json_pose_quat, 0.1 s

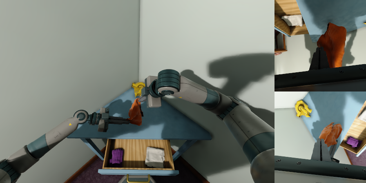R 512 -20 1100, 38 32 -87, -91 -5 -42, 2. L 467 61 938, 11 -91 -40, 99 11 0, 2. Base. Head 0 49. Camera 133 1 1596, 66 0 -75, 0 -100 0
{"right": {"position": [0.512, -0.020, 1.100], "rotation": [0.255, -0.724, 0.640, -0.040], "gripper": 0.002}, "left": {"position": [0.467, 0.061, 0.938], "rotation": [0.411, 0.557, 0.623, -0.365], "gripper": 0.002}, "base": [0.000, 0.000, 0.000], "head": [0.000, 0.848]}

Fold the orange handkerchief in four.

{"right": {"gripper": 0.000}, "left": {"position": [0.474, 0.073, 0.954], "rotation": [0.391, 0.585, 0.627, -0.333], "gripper": 0.003}}
